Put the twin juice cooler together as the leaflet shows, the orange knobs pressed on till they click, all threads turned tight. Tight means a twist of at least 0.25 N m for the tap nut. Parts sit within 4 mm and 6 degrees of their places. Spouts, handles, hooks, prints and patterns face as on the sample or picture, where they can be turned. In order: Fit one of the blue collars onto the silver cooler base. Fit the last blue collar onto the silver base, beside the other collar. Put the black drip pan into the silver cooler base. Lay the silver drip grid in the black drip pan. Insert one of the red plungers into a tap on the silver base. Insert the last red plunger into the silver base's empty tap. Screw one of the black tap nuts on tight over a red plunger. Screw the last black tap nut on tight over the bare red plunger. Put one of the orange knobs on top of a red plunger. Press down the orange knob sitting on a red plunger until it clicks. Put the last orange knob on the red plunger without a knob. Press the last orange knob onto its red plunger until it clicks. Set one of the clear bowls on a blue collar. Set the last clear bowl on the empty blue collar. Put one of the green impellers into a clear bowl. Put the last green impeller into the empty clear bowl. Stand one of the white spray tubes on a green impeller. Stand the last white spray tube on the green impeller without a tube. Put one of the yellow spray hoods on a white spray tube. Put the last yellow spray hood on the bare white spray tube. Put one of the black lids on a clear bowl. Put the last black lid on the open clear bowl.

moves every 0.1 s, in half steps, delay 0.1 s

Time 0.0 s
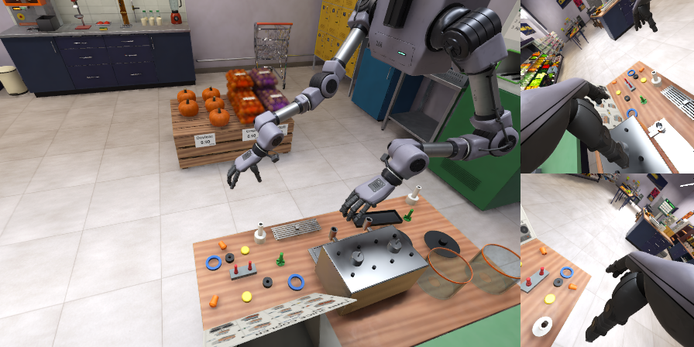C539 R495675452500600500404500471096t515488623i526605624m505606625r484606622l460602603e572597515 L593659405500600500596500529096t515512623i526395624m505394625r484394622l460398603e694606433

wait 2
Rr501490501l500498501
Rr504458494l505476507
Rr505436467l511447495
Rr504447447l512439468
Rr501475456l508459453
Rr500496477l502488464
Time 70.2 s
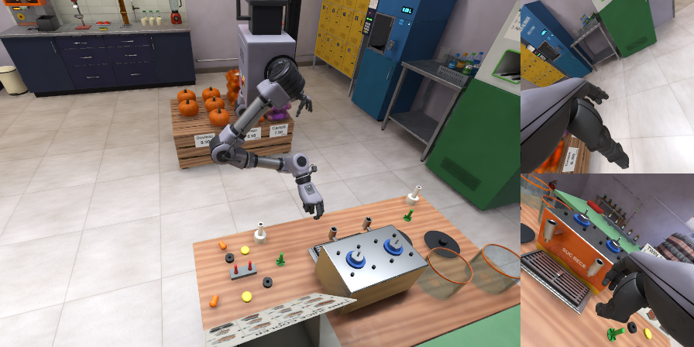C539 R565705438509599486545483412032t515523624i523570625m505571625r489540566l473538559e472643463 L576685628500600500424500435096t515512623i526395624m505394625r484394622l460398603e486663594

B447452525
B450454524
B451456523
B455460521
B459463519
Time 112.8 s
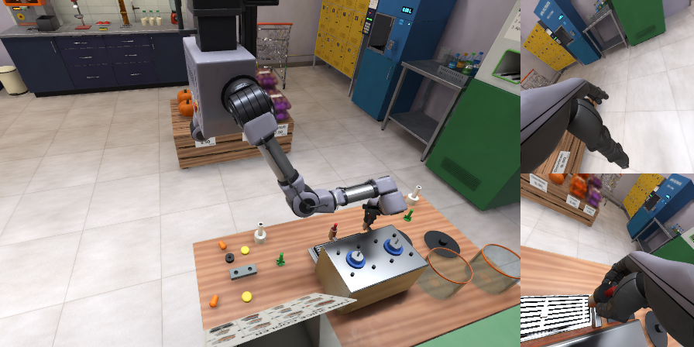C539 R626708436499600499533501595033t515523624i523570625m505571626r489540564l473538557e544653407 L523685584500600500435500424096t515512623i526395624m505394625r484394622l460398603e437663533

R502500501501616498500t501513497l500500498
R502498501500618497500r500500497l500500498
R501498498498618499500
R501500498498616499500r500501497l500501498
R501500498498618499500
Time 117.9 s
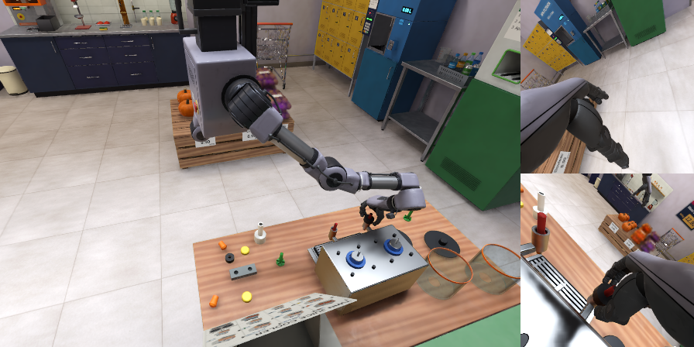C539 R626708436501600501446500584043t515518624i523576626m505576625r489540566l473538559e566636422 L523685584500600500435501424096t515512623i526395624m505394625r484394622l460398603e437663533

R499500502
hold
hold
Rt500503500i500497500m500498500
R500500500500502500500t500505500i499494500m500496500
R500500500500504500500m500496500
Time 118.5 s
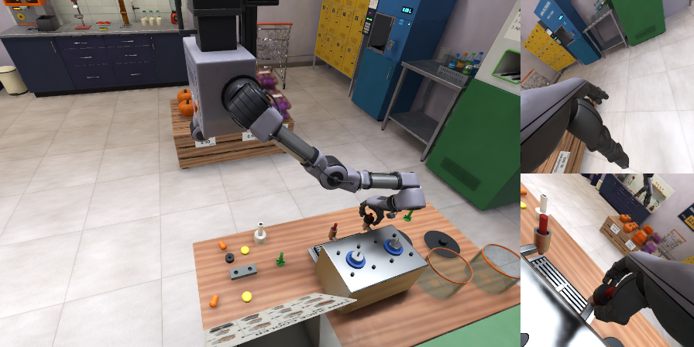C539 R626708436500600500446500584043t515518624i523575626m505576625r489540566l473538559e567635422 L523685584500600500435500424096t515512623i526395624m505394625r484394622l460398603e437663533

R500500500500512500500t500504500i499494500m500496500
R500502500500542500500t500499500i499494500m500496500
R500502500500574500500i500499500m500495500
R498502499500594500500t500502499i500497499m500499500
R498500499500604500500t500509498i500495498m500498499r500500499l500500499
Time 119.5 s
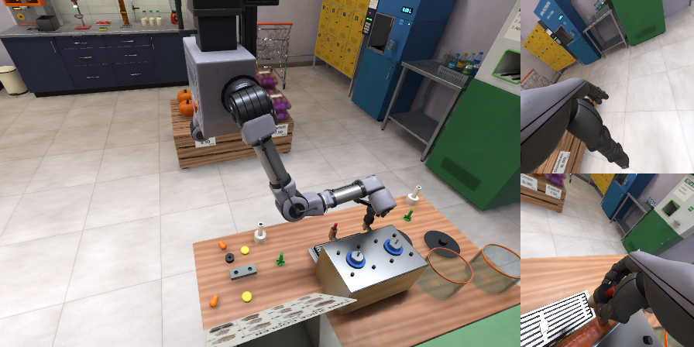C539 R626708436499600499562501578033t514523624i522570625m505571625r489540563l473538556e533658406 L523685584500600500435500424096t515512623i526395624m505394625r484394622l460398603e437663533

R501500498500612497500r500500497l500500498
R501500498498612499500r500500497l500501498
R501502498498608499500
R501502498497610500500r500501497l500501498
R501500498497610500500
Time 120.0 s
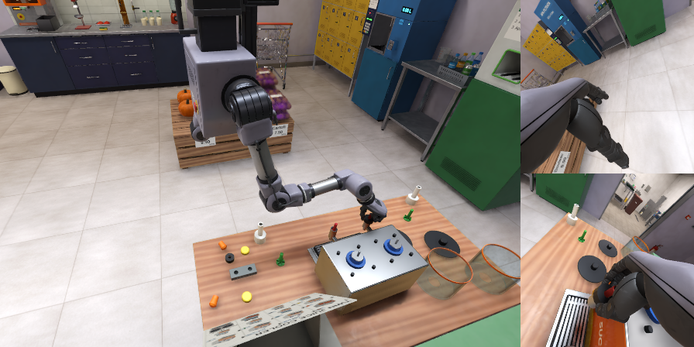C539 R626708437500600501600501492032t515523624i522570626m505571625r489540559l473539553e522664424 L523685584500600500435500424096t515512623i526395624m505394625r484394622l460398603e437663533

R501500498497610500500
R498502499497606500500r500501499l500501499
R498502499497606500500
R498500499500610500500
R498500499500608500500
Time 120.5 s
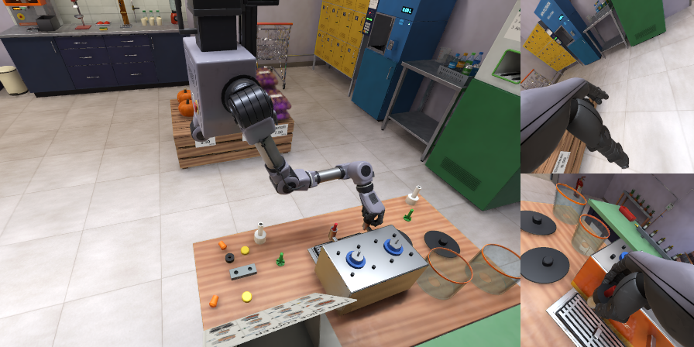C539 R626708436500600500548500412032t515522624i522569626m505570625r488542556l472540552e534658442 L523685584500600500435500424096t515512623i526395624m505394625r484394622l460398603e437663532

R498502499499608502500
R498500499499602502500
R498500499500588500500
R498500499500576500500
R498500499499548502500
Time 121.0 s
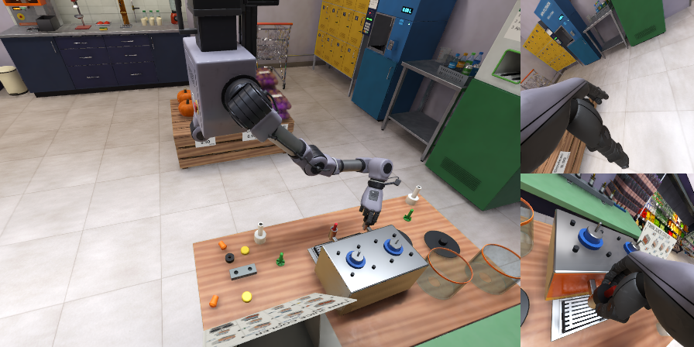C539 R626708436501600500460500408032t515522624i522569626m505570625r488542556l472540551e558640448 L523685584500600500435500424096t515512623i526395624m505394625r484394622l460398603e437663533

Rt502509498i499493498m500496499r500501499l500501499
hold
Rr500501500
Rt501508499i500495499m500497499
Rt500503500i500499500m500499500
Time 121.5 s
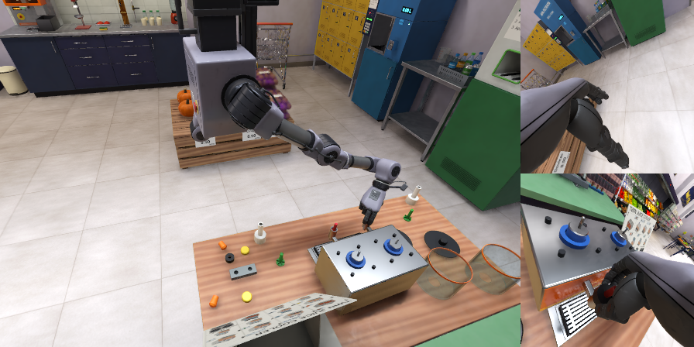C539 R626708436500600500442500419033t515521624i522569625m505570625r488543556l472541550e566631449 L523685584500600500435500424096t515512623i526395624m505394625r484394622l460398603e437663533

R500500500500498500500t499500500i500501500m500501500
R500500500500496500500t500499500r500499500
R499500502500488500500i500501500m500501500
R502502501500458500500t500499500i500501500m500501500
R499502502500428500500t500497500i500503500m500503500
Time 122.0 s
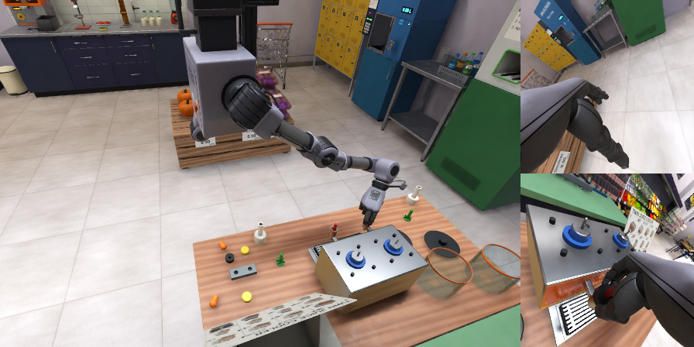C539 R626708436500600500447500415036t515520625i523571626m505572625r488543556l472541550e564633449 L523685584500600500435500424096t515512623i526395624m505394625r484394622l460398603e437663533

R497502500500406500500i500504500m500504500
R499500502500394500500
R500500500500386500500i500503500m500501500r500499503l500498503
R500500500500382500500t500501500r500498506l501497505
R498500499500380497500t500501500r500498508l501498506
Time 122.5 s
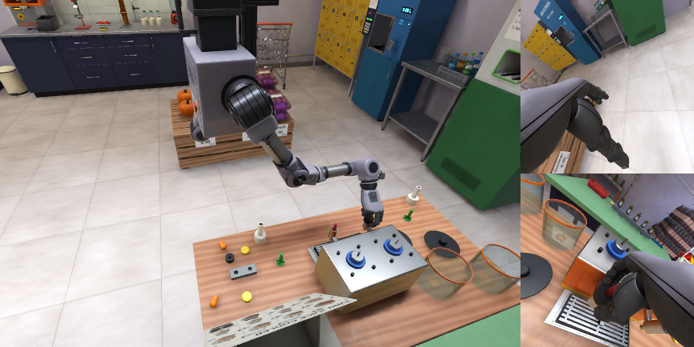C539 R626708436499600500533501406043t515517625i523575626m505576625r488542557l472540552e541654445 L523685584500600500435500424096t515512623i526395624m505394625r484394622l460398603e437663533

R500498500500382497500l500499505
R500500500501382498500r500500504l500500504
R500500500501382498500
R500498500501384498500r500500502
R500498500501382498500
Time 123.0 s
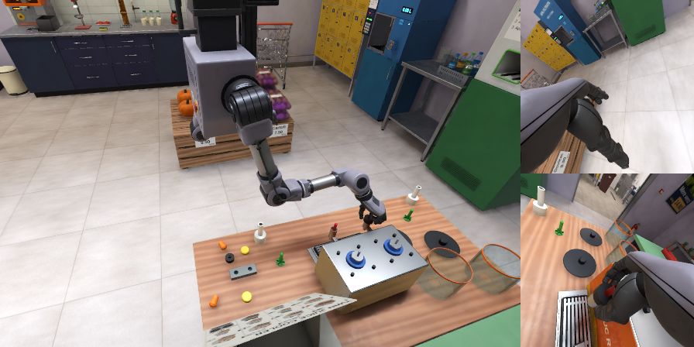C539 R626708437499600499598501482043t515518625i523576626m505575625r489540565l473538559e523664429 L523685584500600500435500424096t515512623i526395624m505394625r484394622l460398603e437663533

R501498498501384498500
R501498498503382500500
R501498498503382500500
R501496498503384500500
R500498500503384503500
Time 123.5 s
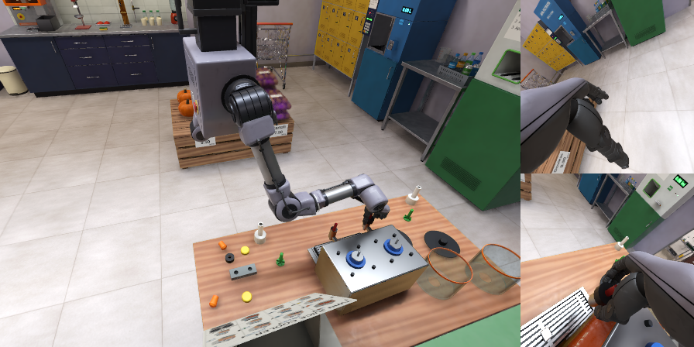C539 R626708436500600498565501576043t515518625i523576626m505575625r489540566l473538559e530660408 L523685583500600500435500424096t515512623i526395624m505394625r484394622l460398603e437663533

R503498500503384503500
R503496500502384501500
R503496500502386501500
R502496501503408503500
R500494503503448503500
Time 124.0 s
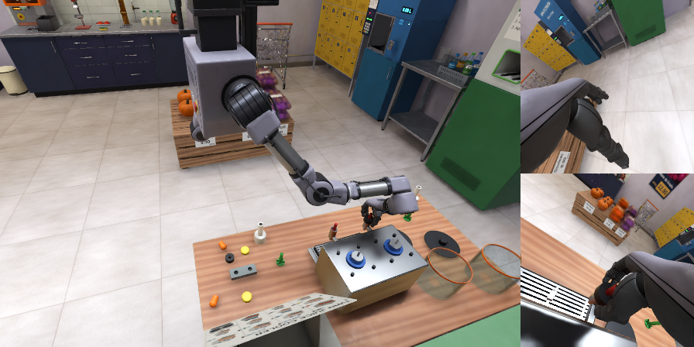C539 R626708436501600499470501596043t515518625i523576626m505575625r489540566l473538559e555646414 L523685584500600500435500424096t515512623i526395624m505394625r484394622l460398603e437663533

R497498500
hold
hold
Rt500504500i500496500m500497500
R502498501500502500500t500505500i499494500m500495500
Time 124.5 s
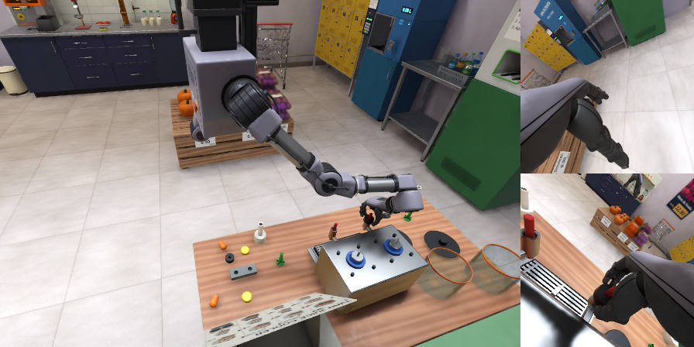C539 R626708436500600500458500591043t515518625i523576626m505575625r489540566l473538559e562640419 L523685584500600500435500424096t515512623i526395624m505394625r484394622l460398603e437663533

R500498500500504500500t500505500m500495500
R500500500500514500500t500500499i499494500m500495500
R500502500497552500500t500501500i500498500m500499500
R500502500498590499500t501507499i500497499m500497499r500500499
R498500499501610498500t501513498i500494498m500496498r500500497l500500498
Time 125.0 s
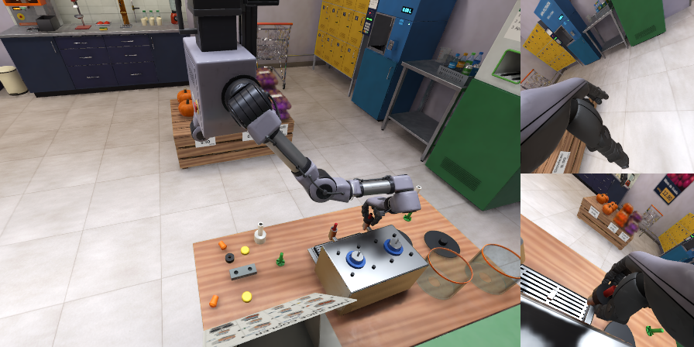C539 R626708436500600499482501598036t515520624i523571626m505571626r489540566l473538559e558644415 L523685584500600500435500424096t515512623i526395624m505394625r484394622l460398603e437663533

R500500500501616498500t501516497i499492498m500494498
R500500503501616498500m500493498r500500497l500500498
R500500503501616498500i499491498m500492498r500500497l500500498
R502500501501616498500l500500498
R502500501500616497500r500500497l500500498
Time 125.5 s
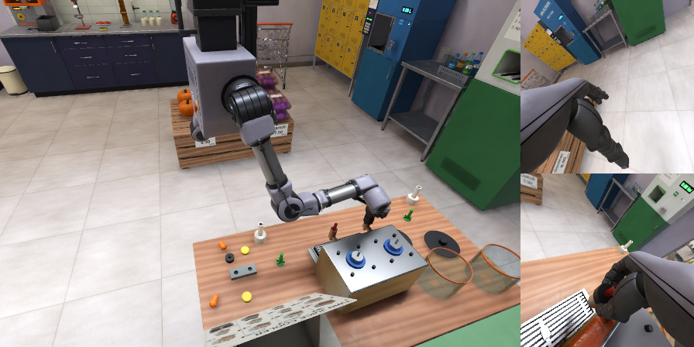C539 R626708436499600500575501566033t514523624i523570625m505570625r489540562l473538556e532659407 L523685583500600500435500424096t515512623i526395624m505394625r484394622l460398603e437663533

R502500501498618499500m500493498r500500497l500500498
R500498500498620499500
R501500498498618499500t503514497r500501497l500501498
R501500498497616500500
R500500500497618500500
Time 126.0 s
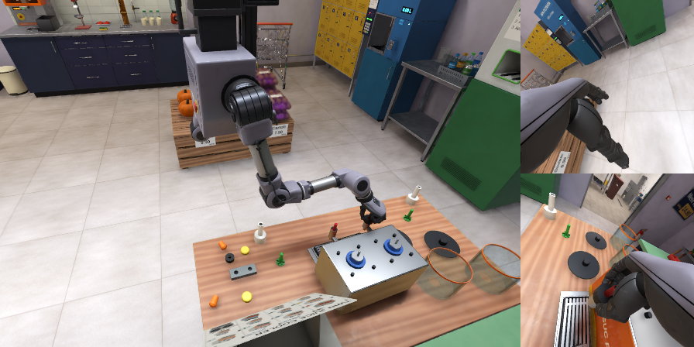C539 R626708436500600501595501469032t515523624i523570625m505570625r488541557l473539553e522664427 L523685584500600500435500424096t515512623i526395624m505394625r484394622l460398603e437663533

R502500501497616500500t501514497r500501499l500501498
R500500500497618500500
R501498498497616500500
R500498500499616502500
R500498500499614502500
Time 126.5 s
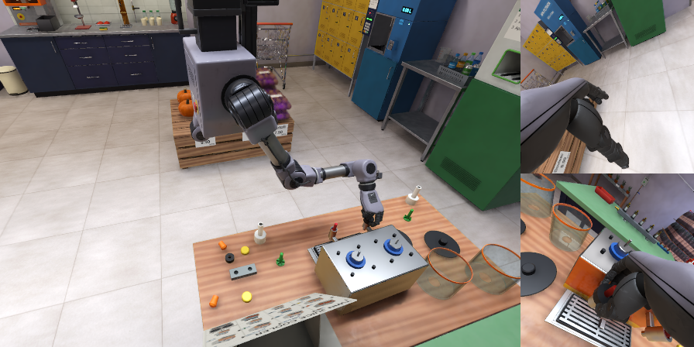C539 R626708436501600501520500402032t515523624i523570625m505570625r488542556l472540551e538656443 L523685584500600500435500424096t515512623i526395624m505394625r484394622l460398603e437663532

R500498500497600503500
R500498500500588503500
R500498500502574501500
R498498499500548503500
hold
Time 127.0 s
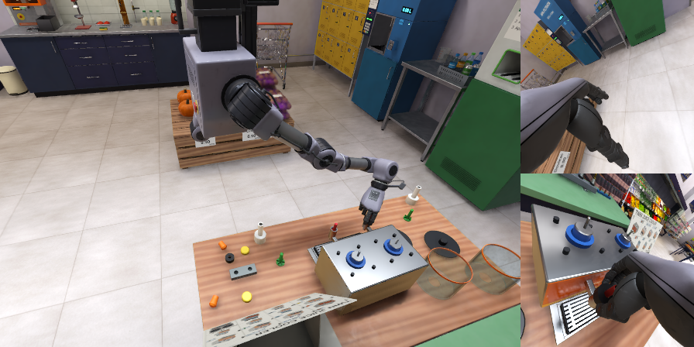C539 R626708436501600500444500417032t514523624i523570625m505570625r488542556l472540551e563635449 L523685583500600500435500424096t515512623i526395624m505394625r484394622l460398603e437663533

hold
R500498500500500500500
R500498500
hold
hold
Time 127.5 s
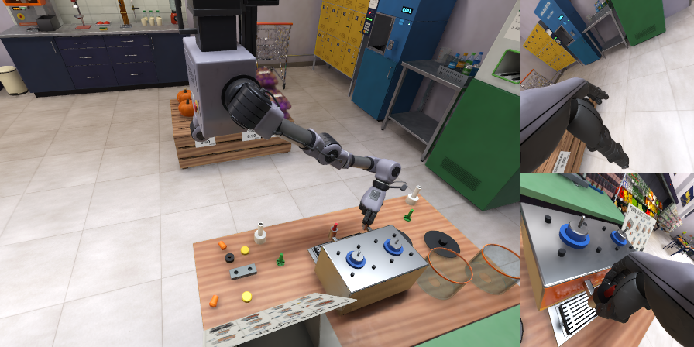C539 R626708436500600500441500419032t515522624i523570625m505570625r488542556l472540551e566630449 L523685584500600500435500424096t515512623i526395624m505394625r484394622l460398603e437663533

Rt501511498i500494499m500495498r500501500
R500498500500498500500t500504500i500498500m500498500
R500498500500496500500t500499500i500501500m500501500r500499500
R500500500500488500500r500499500
R502500501500460500500i500501500m500501500
R502500501500430500500t500499500i500501500m500501500
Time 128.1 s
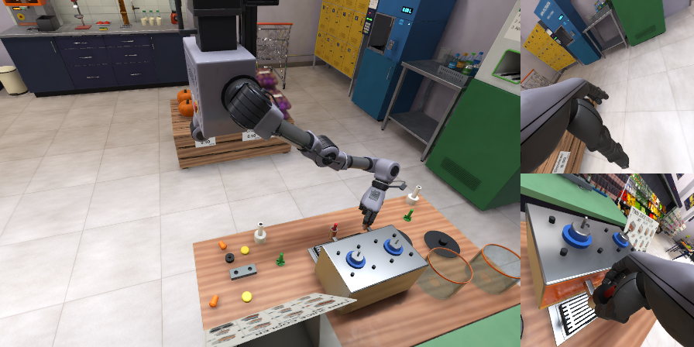C539 R626708436500600500447500415036t515520625i523571625m505571626r488542556l472540551e565633449 L523685584500600500435500424096t515512623i526395624m505394625r484394622l460398603e437663533

R499502502500408500500t500497500i500503500m500503500
R500500500500396500500t500496500i500504500m500504500
R499500502500388500500i500503500
R497502500500384500500t500499500r500499505l500499504
R498502499501384498500r500498506
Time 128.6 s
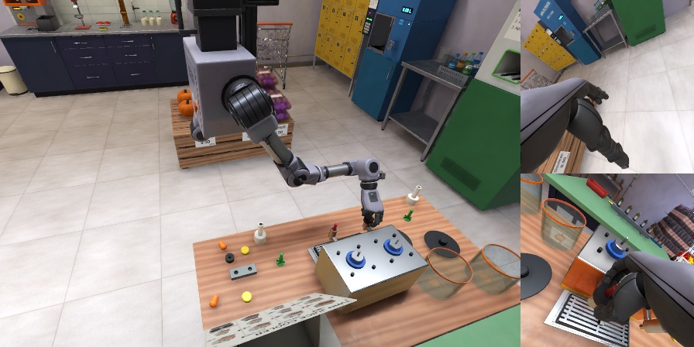C539 R626708437499600500532500405043t515517625i523575626m505576626r488542556l472540551e541654445 L523685584500600500435500424096t515512623i526395624m505394625r484394622l460398603e437663533

R501500498500384497500t500501500r500499508l500499505
R500500500500384497500l500499504
R500500500501384498500r500500504l500499504
R500500500503384500500
R502498501503384500500
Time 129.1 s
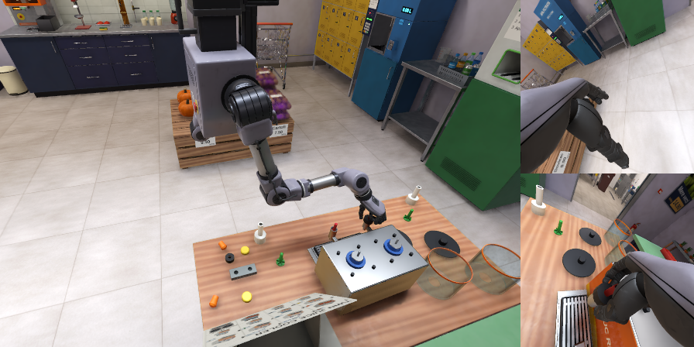C539 R626708436499600499598501480043t515518625i523575626m505576626r489540565l473538558e523664429 L523685584500600500435500424096t515512623i526395624m505394625r484394622l460398603e437663533

R502498501503384500500l500500501
R500498500503384500500
R501498498503382500500
R501498498504384501500
R501498498503384503500
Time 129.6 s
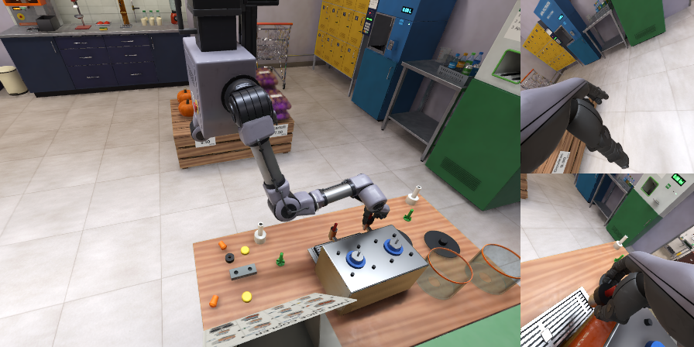C539 R626708436500600498567501574043t515518625i523575626m505576626r489540566l473538560e529660408 L523685583500600500435500424096t515512623i526395624m505394625r484394622l460398603e437663533

R501498498503384503500
R503498500503384503500
R503498500502388501500
R502496501502404501500
R499496502502446504500
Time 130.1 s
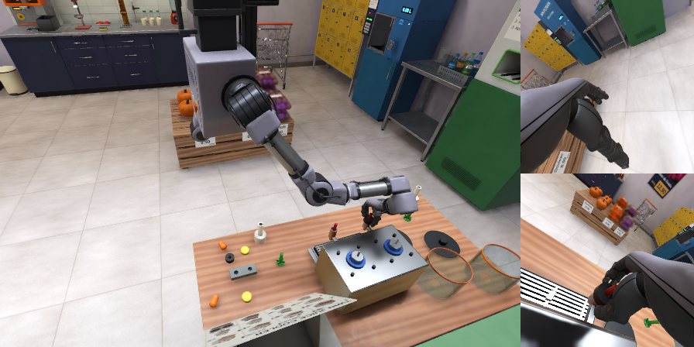C539 R626708436501600499472501596043t515518625i523575626m505576626r489540566l473538560e555646413 L523685584500600500435500424096t515512623i526395624m505394625r484394622l460398603e437663533

hold
R498500499499498502500
hold
hold
hold
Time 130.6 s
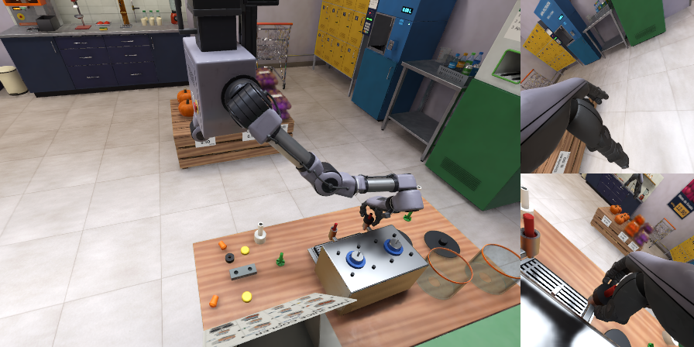C539 R626708436500600500458501591043t515518625i523575626m505576626r489540566l473538560e562640419 L523685584500600500435500424096t515512623i526395624m505394625r484394622l460398603e437663533

R497500500t500502500i500499500m500498500
R497500500502502501500t500505500i500495500m500494500
R498500499502504501500t500506500
R501500498500514500500t500501500i499494500m500494500
R500502500500548500500i499494500
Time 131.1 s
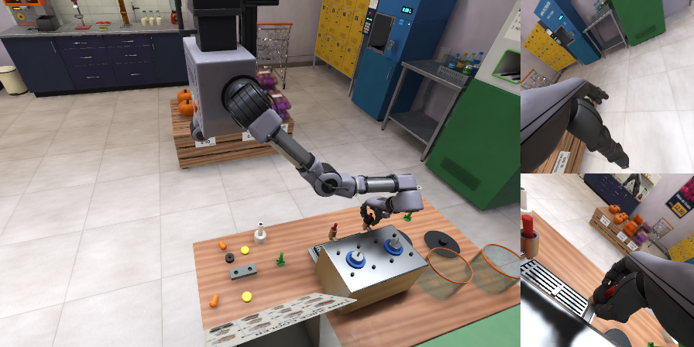C539 R626708436500600500460500592036t515521625i523571626m505572626r489540566l473538560e562640419 L523685583500600500435500424096t515512623i526395624m505394625r484394622l460398603e437663533

R499502502500584500500t501509498i500496499m500495498
R497502500500600500500t502524494i499491497m500490496r500500497l500500498
R500500500500606500500t503536488i499484495m500484493
R500500500501608498500t504536486i499482494m500481492r500500497l500500497
R502500501501610498500t504536486i498481494m500480492r500500497
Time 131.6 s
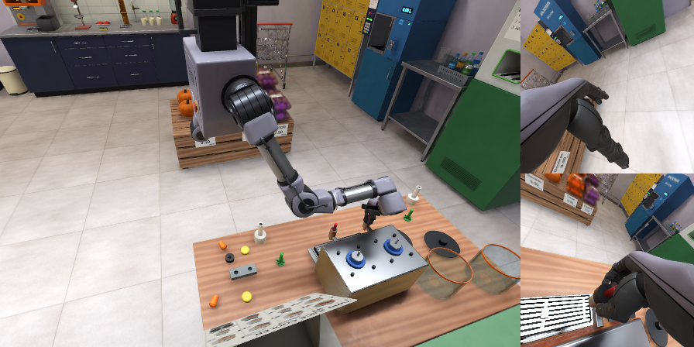C539 R626708436499600499535501594031t515523624i522569625m505570625r489540563l473538558e543653407 L523685584500600500435500424096t515512623i526395624m505394625r484394622l460398603e437663533

R502500501500606497500t504535487r500500497l500500498
R502500501498608499500l500500498
R503500500498608499500r500500497l500500498
R501500498498606499500
R501500498498606499500t505535486r500501497l500501498
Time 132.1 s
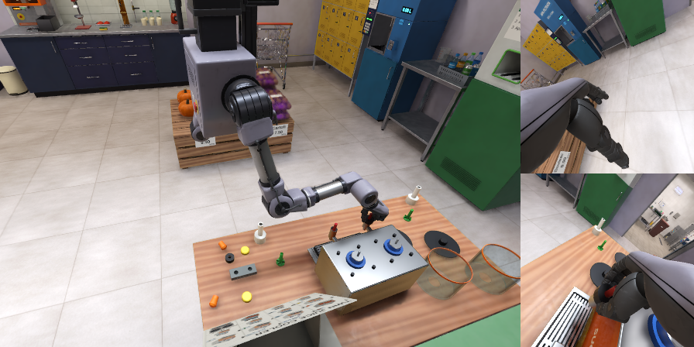C539 R626708437499600501597501525031t514524624i522569625m505570625r489540559l473538555e524663414 L523685584500600500435500424096t515512623i526395624m505394625r484394622l460398603e437663533

R501500498497606500500
R500500497497604500500
R500500497497604500500r500501499l500501498
R500500497497606500500
R500500497497606500500
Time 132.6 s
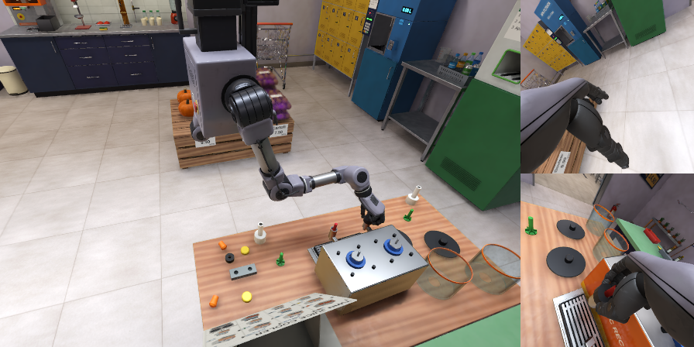C539 R626708437500600501576501435031t515524624i522569625m505570625r488541557l472539552e525663435 L523685584500600500435500424096t515512623i526395624m505394625r484394622l460398603e437663533

R498500496499588502500r500501499l500501499
R497500497499572502500
R495500496499566502500t510536487i499483495
R493500496499562502500
R496502499500496500500t518536487m500479491
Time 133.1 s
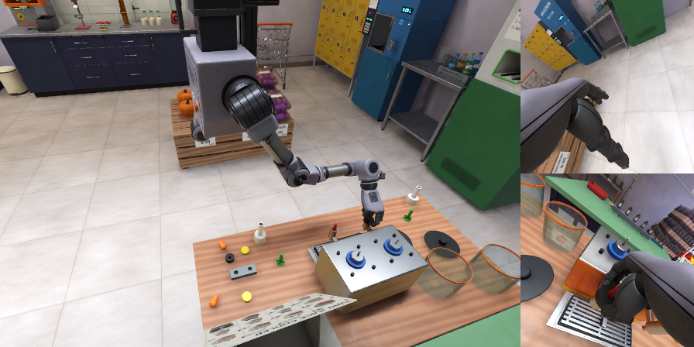C539 R628708437501600500517499401029t504524623i522566625m505571626r488543556l472540551e541654445 L524685584500600500435501424096t515512623i526395624m505394625r484394622l460398603e437663533

Rt522536486
Rt514536487m500480492
hold
Rt508536487m500481493
Rt508531490i499486496m500483494
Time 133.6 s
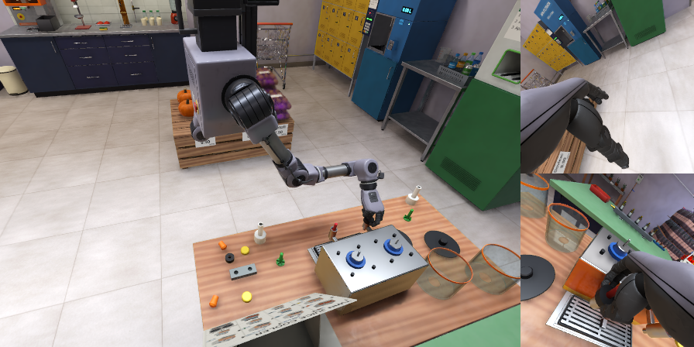C539 R627708437501600499525499403030t506524623i522567625m505571626r488543556l472540551e540655445 L523685584500600500435500424096t515512623i526395624m505394625r484394622l460398603e437663533

R496500499502496501500t504513498i500494499m500493498
R494500498500490503500t501500500i500501500m500499500
Rt501499500m500500499
R496500499500496500500i500501500m500501500
Rt500500499
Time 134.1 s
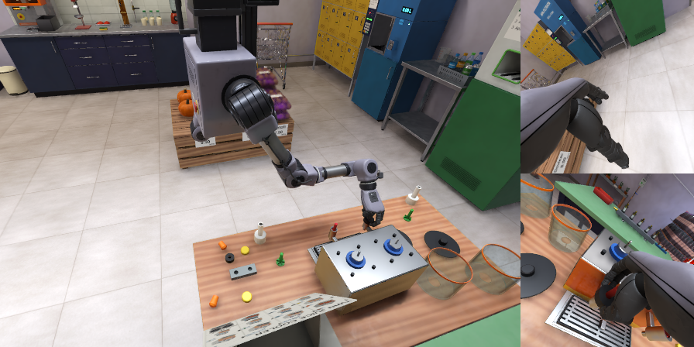C539 R627708437501600499529499404034t506521624i522569625m505573626r488543556l472540551e539655444 L523685584500600500435500424096t515512623i526395624m505394625r484394622l460398603e437663533

Rt500499500i500502500m500502500
R498500499502500501500t502494500i501506500m500505500r500499502l500499502
Rt506491500i501510499m500507499r500499505l500499504
Rt507495501i501510500m500505500r500497506l500499504
Rt506500501i500502500m500500499r500498506l500499505
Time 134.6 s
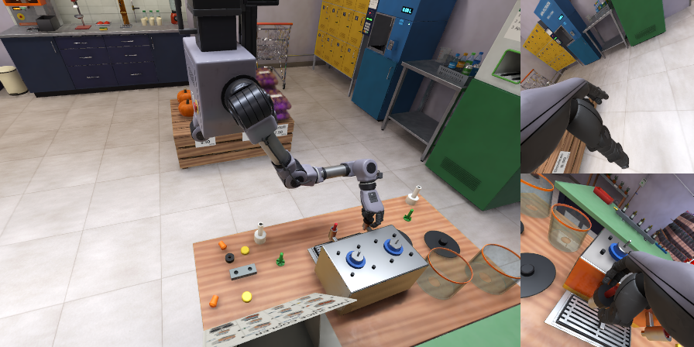C539 R627708436501600500529499404047t509515623i523576625m505578626r488541559l472539554e539655444 L523685583500600500435500424096t515512623i526395624m505394625r484394622l460398603e437663533

R500480500t504500501i500502501m500501500r500499505l500499504
R500452500t502496500i500503500m500505499r500500504l500499504
R497428500500496500500t501494500i501506500m500506500
R493420499500490500500m500504500
R476438497500472500500i500502500r500500501
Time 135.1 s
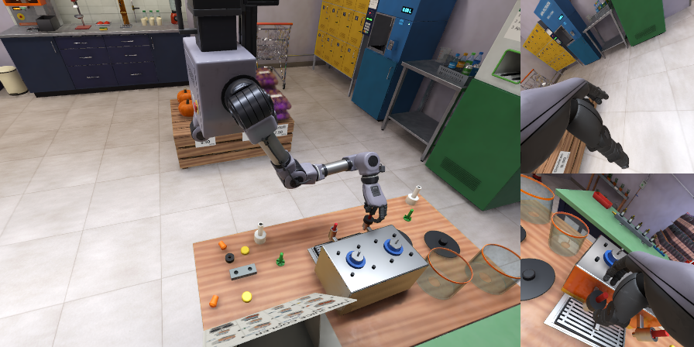C539 R627697436501600500531499405057t514511624i524583625m505584625r489540565l473538559e538656444 L523685584500600500435500424096t515512623i526395624m505394625r484394622l460398603e437663533

R459468496500452500500
R444492494499440502500
R443500493499436502500
R443502493502436501500
R439504494502438501500
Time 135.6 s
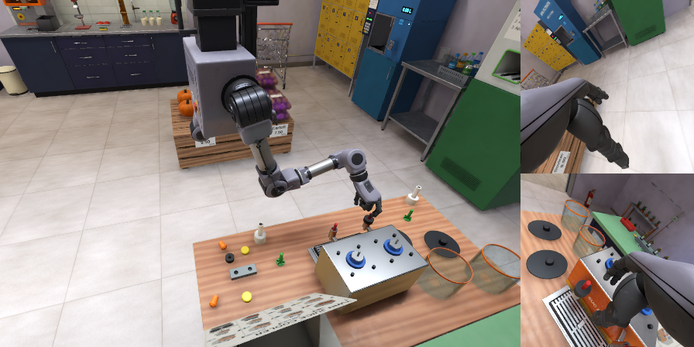C539 R615691435501600500571500429060t514509624i524584625m505584625r489540566l473538559e522663439 L523685584500600500435500424096t515512623i526395624m505394625r484394622l460398603e437663533

R436506495500438500500
R433506495500436500500
R431508494500436500500
R429510494502436501500
R426512494502436501500
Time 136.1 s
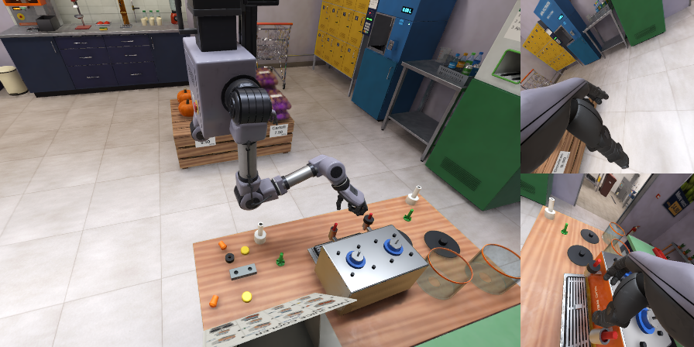C539 R598692434500600500598500479060t514509624i524584626m505584625r489540566l473538559e499667427 L523685584500600500435500424096t515512623i526395624m505394625r484394622l460398603e437663533

R425514495502438501500
R422516496502436501500
R420518494502436501500
R419520493502436501500
R417522492502438501500
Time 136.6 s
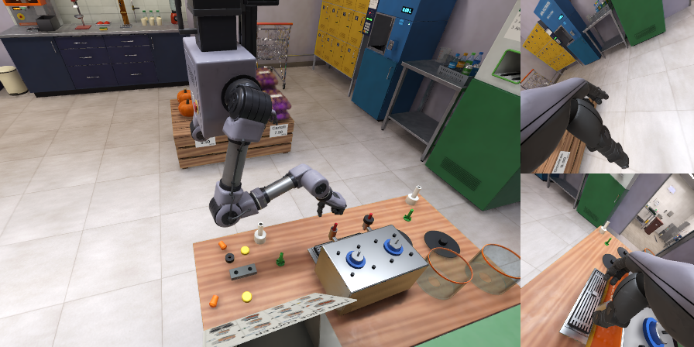C539 R578696432500600500594500535060t514509624i524584626m505584625r489540566l473538559e480662403 L523685584500600500435500424096t515512623i526395624m505394625r484394622l460398603e437663533

R416524493502436501500
R416524493502438501500
R414526492502438501500
R414528492502438501500
R411532489502436501500
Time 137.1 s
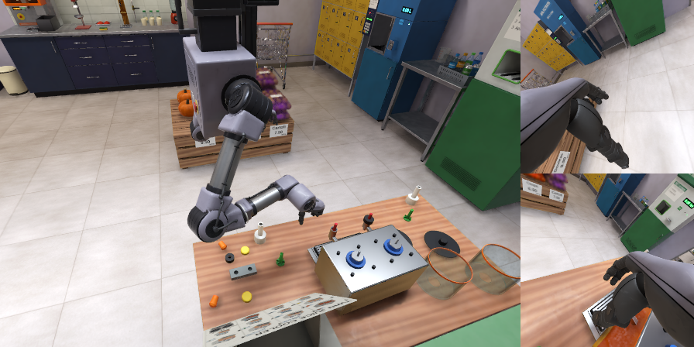C539 R555702431500600500560500580060t514509624i524584626m505584625r489540566l473538559e471645376 L523685584500600500435500424096t515512623i526395624m505394625r484394622l460398603e437663533

R414532489502436501500
R414534489500438503500
R411536486500436503500
R410538485500436503500
R411538484499436502500
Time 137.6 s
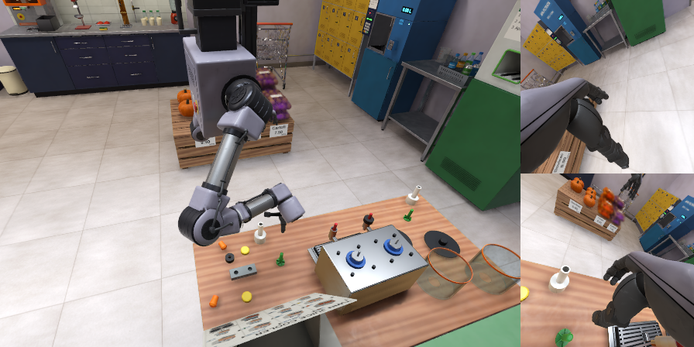C539 R532710428500600501506499600060t514509624i524584626m505584625r489540566l473538559e470633364 L523685584500600500435500424096t515512623i526395624m505394625r484394622l460398603e437663533

R412538485499438502500
R410540485499436502500
R412542482499436502500
R411544481499436502500
R411546481499436502500
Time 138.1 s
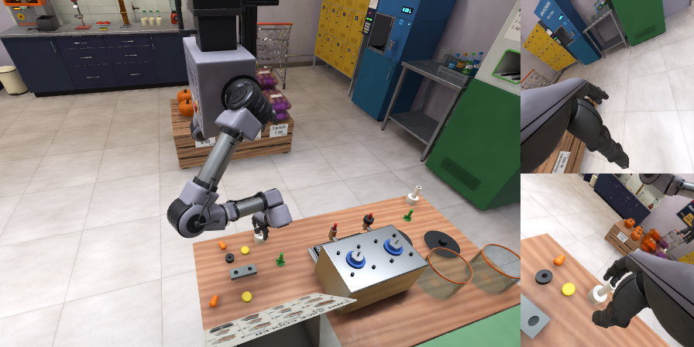C539 R509719425501600501451500587060t514509624i524584626m505584625r489540566l473538559e460636373 L523685584500600500435500424096t515512623i526395624m505394625r484394622l460398603e437663533

R414544481499436502500
R415546479497436503500
R413548478497436503500
R418550479497438503500
R422552480497442500500
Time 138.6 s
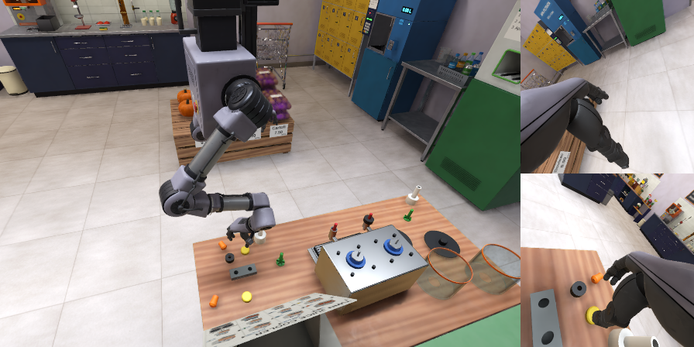C539 R487731420500600502412499547060t514509624i524584626m505584625r489540566l473538559e446641395 L523685584500600500435500424096t515512623i526395624m505394625r484394622l460398603e437663533

R445552487497460500500
R470552492496478502500
R493536496
hold
R498502499
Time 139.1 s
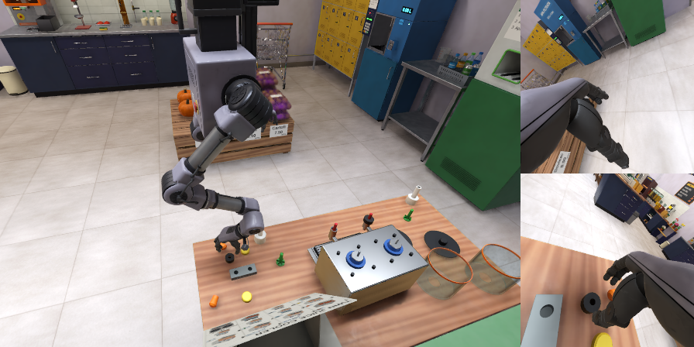C539 R478742417500600500403500524060t514509624i524584626m505584625r489540566l473538559e442643409 L523685584500600500435500424096t515512623i526395624m505394625r484394622l460398603e437663533

hold
R500500500500500500500
R500500500
R501506498t501504500i500498500m500497500
R503522497t501506500i500495500m500495500
R504536495m500495500
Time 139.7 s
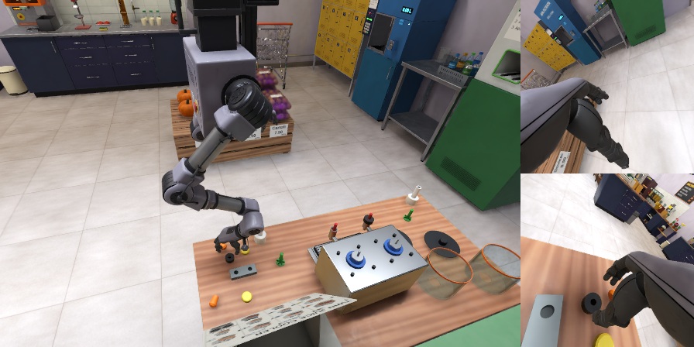C539 R478743417500600500403500524057t515511624i524583626m505583625r489540566l473538559e443643409 L523685584500600500435500424096t515512623i526395624m505394625r484394622l460398603e437663533

R504540495t500505500i500495500m500495500
R503538497t500504500i500495500m500495500
R501532498t500504500i500495500m500495500
R500522500t500504500i500495500m500495500
R500514500t500504500i499495500m500495500
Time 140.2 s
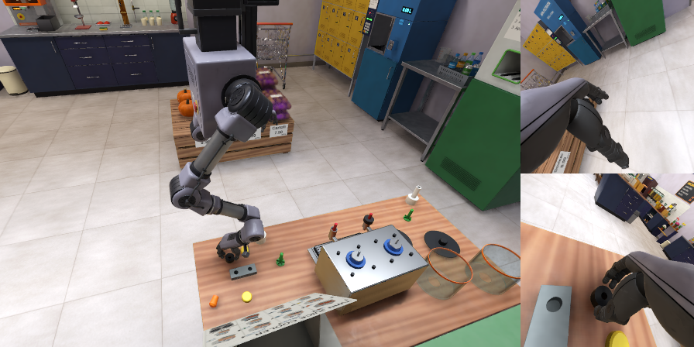C539 R478752416499600500403499524042t515518624i523575626m505575625r489540566l473538559e448648409 L523685584500600500435500424096t515512623i526395624m505394625r484394622l460398603e437663533

R500508500t500504500i499494500m500495500
R500504500t500504500i499495500m500495500
Rt500499500i500497500m500499500
Rt501513497i500494498m500495498r500500499l500500499
R500502500t502530491i499487496m500487495r500500497l500500498
